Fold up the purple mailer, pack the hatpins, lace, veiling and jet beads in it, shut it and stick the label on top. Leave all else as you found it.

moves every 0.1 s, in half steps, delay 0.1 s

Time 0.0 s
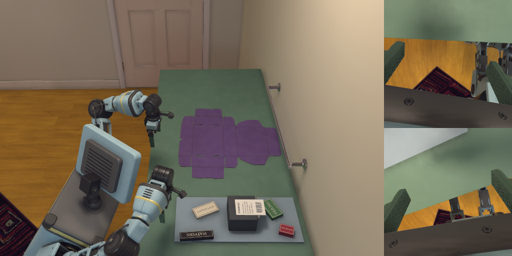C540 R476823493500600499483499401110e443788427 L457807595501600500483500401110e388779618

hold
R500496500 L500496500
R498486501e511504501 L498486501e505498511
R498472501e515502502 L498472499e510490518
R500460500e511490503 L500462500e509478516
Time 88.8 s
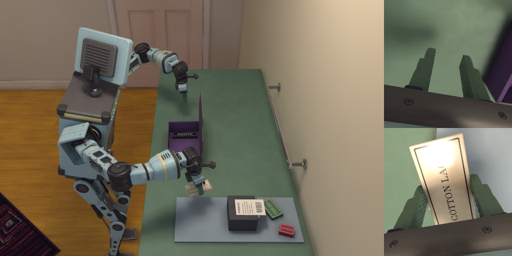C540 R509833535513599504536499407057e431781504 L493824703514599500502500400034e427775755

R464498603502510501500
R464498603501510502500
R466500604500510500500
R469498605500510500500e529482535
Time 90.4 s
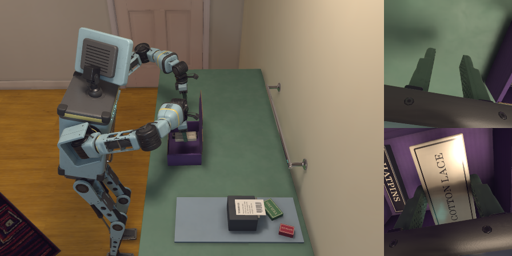C540 R493833626514599501506500400057e455770553 L493824703514599500503500400034e427775755

R495530562
R499540523
R500526500
R499510496
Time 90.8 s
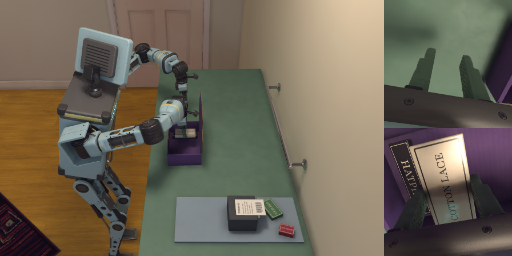C540 R492839637514599500503500400057e457773566 L493825703514599500502500400034e427775755

hold
hold
R502514499
R504530499
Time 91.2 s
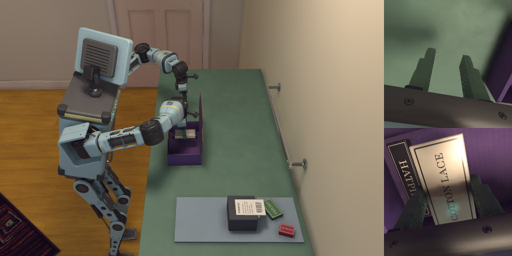C540 R492840637514599500503500400057e458774566 L493824703514599500502500400034e427775755

R504546501
R504556501
R504562501e504528507
R506558500
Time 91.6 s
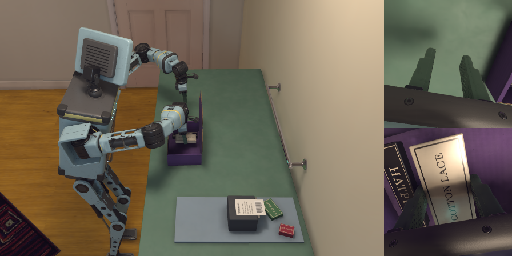C540 R493850637514599500503500400057e459779566 L493825703514599500502500400034e427775755

R504540501
R500526500
R500512500
R500512500
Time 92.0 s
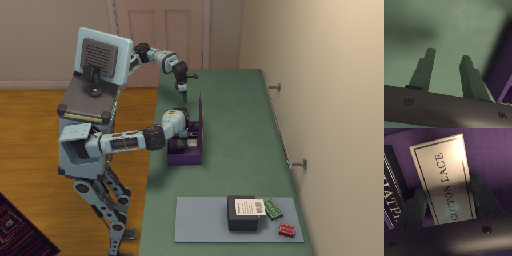C540 R494858637514599500503500400057e459783568 L493825703514599500502500400034e427775755

hold
hold
hold
R500502500500500500510
R500502500500500500509
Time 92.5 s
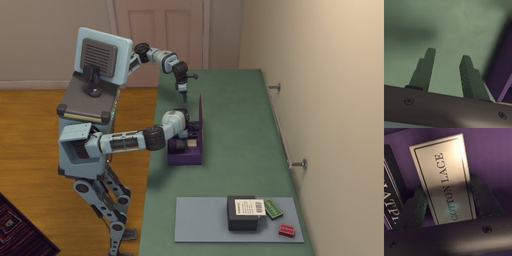C540 R494859637514599500503500400057e459784568 L492825703514599500502500400034e427775755

hold
R500494500
R498478501
R496458499
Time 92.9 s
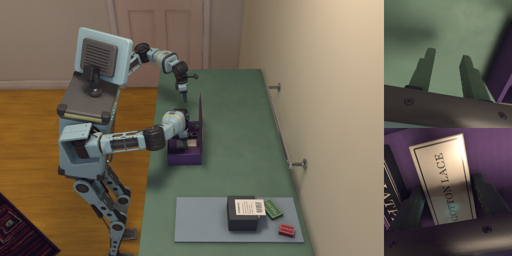C540 R494859637514599500503500400066e459784568 L493825703514599500502500400034e427775755

R492434500
R487418500e491450492
R485412500e489446493
R487416500e488452493
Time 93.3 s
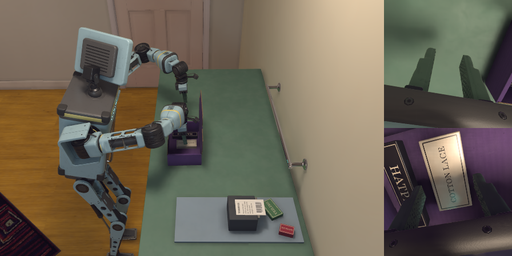C540 R492846637514599500503500400066e458777566 L493824703514599500502500400034e427775755

R491432498
R494452500
R496480499
R500492500
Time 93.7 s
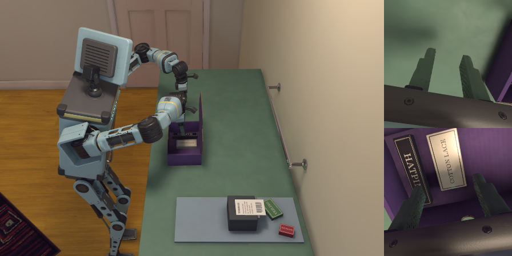C540 R490831637514599500503500400066e456769565 L492824703514599500502500400034e427775755

hold
hold
hold
B499498503
B496496509
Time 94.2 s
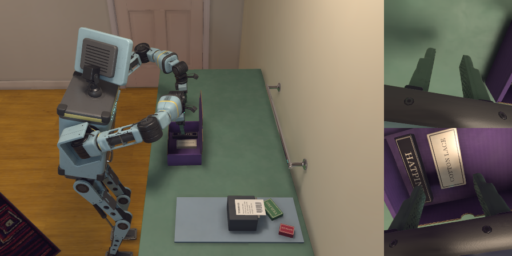C540 R490830637514599500503500400066e456769565 L493824703514599500502500400034e427775755

B494492516
B491489522
B489486528
B486483534
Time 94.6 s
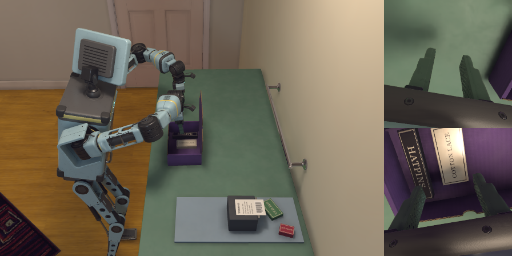C540 R487830639514599501507500400066e456769566 L487825705514599500507500400034e419775755

B484479539
B482476545
B480474551
B479472556
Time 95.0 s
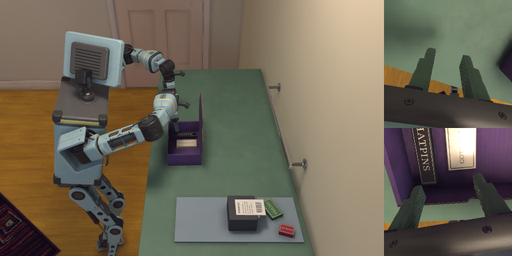C540 R479831644514599502519500402066e457769567 L471825709514599502518499402034e398775751

B477469560
B475467564
B474465568
B473463571
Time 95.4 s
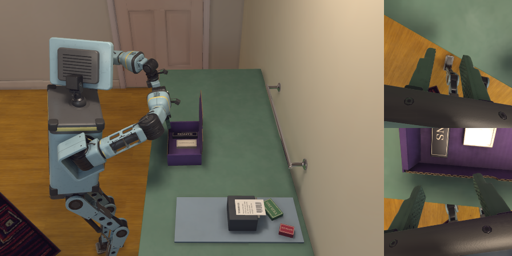C540 R465831650513599504536500407066e457769570 L446825713513599504535499406034e367775740

B472461574
B471460577
B470459579
B470458579
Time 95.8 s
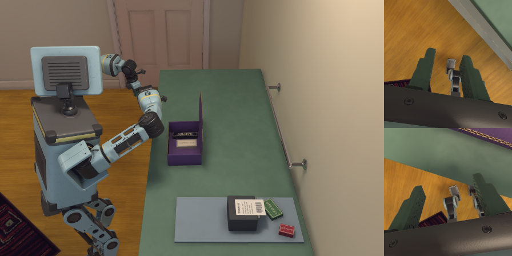C540 R447830653512599507555500417066e457769574 L415825710512599507555499416034e331775720

B470457581
B470458581
B470458581
B470458579
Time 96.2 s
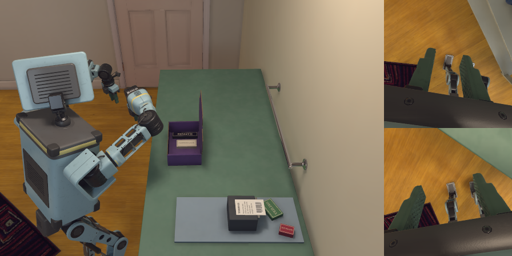C540 R427830651510599510574500432066e456769577 L382824699510599510573500432034e299775689

L500500500501498502500 B470459578
B471460577
B472461575
B473462572
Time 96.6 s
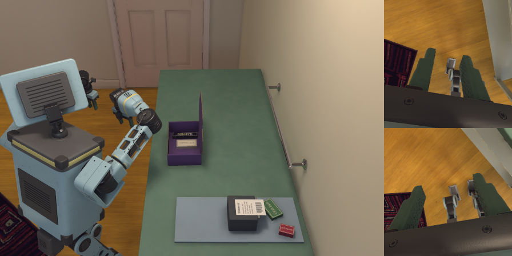C540 R409830646507599512587500451066e454769580 L354824682507599512587500452034e276775653

B474464569
B475466565
B476469561
B478471557
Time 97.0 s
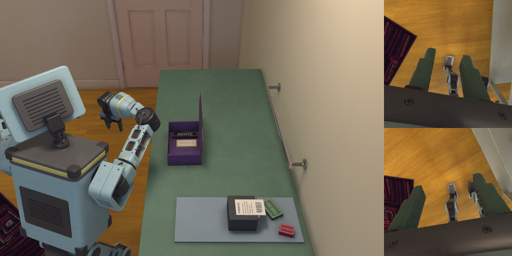C540 R394830637504599513595500470066e452769582 L333824661504599514596500471034e262775616

B480474552
B482476547
B484479541
B486482535
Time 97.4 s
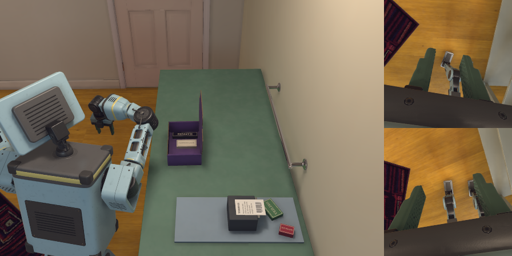C540 R384830629502599514599500486066e449769584 L320824643502599514599500486034e257775587

B488485529
B490488523
B493492517
B496495511
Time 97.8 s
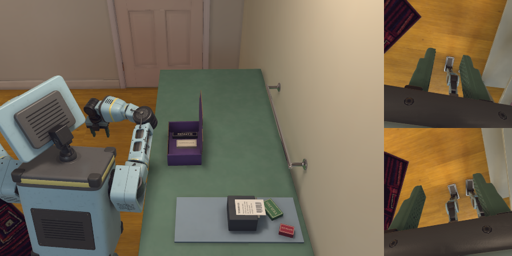C540 R379830623501599514600500495066e448769584 L314824631500599514600500495034e257775571

hold
hold
hold
hold
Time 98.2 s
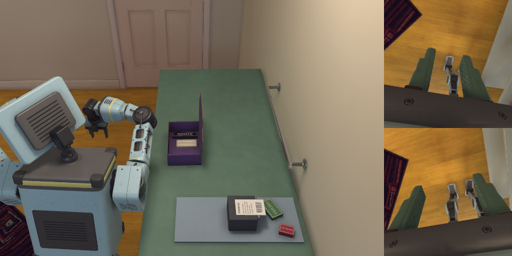C540 R378830623501599514600500497066e448769584 L313824629500599514600500497034e256775567

hold
R524500491
R551500481500502500500
R577498471500504500500
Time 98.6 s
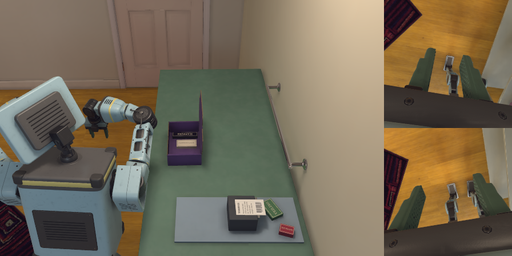C540 R380830622501599514600500497066e450769584 L313824629500599514600500497034e256774567

R593496462500506500500e591486475
R600498458499506498500e597486467
R602498457499506498503e597490461
R603498459499506498500
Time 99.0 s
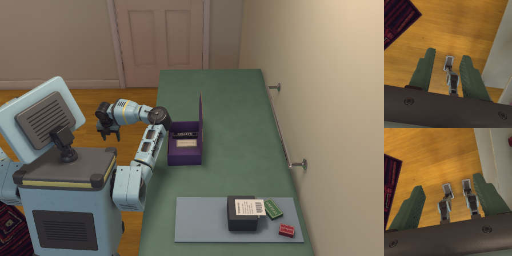C540 R398830614501599514600500493066e469766579 L313824629500599514600500497034e256774567

R603496461499506498500
R603498461499506498500
R603498459e588508436
R603498459499506498500e585508429
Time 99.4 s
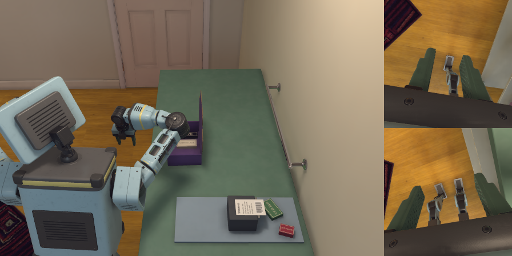C540 R420829605503599514599499489069e489767568 L313824629500599514600500497034e256775567

R601498460498506499500e580514424
R601498460498506499500
R601496460499506498500
R605500459499506498500
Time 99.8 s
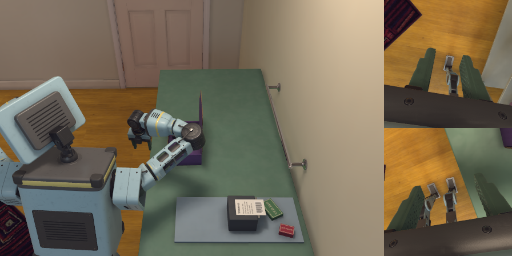C540 R442829596503599514599499485069e507770552 L313824629500599514600500497034e256774567

R603498459499506498503
R603498459499506498500
R603498459499506498500
R603496459499506498500
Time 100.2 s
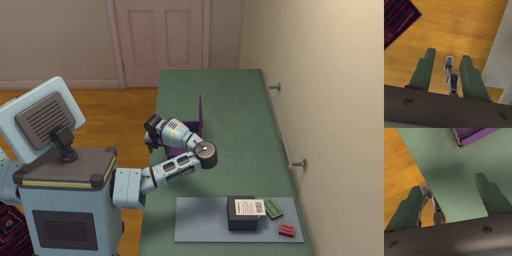C540 R463828587505599514598498481072e520780531 L313824629500599514600500497034e257774567

R603496459499506498500
R600498458499506498500
R602498457499506498500
R603498459499506498500e499552421
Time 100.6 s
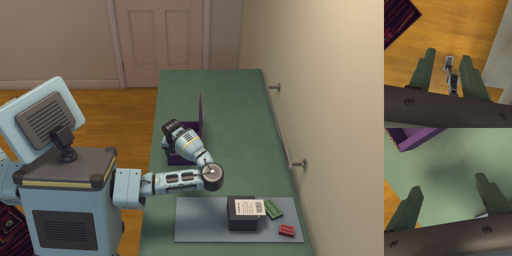C540 R485828578506599513597498477072e525791509 L313824629500599514600500497034e256774567

R603498459499506498500e492554429
R603498459499508498500e491548442
R599496460499512498500e491530448
R592500464499524496500e493512456
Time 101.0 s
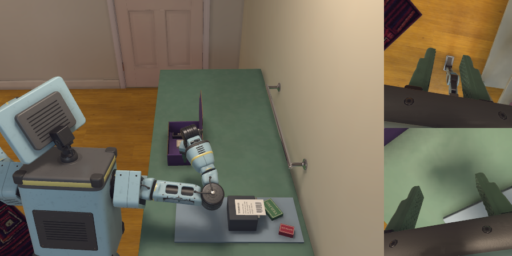C540 R507827569507599514596497472072e524802494 L313824629500599514600500497034e256774567

R579498470500532494500e493496462 Le502496501
R561498480500536494500e495482470
R547500484500538494500e497482484
R542494487503538495500e497482484
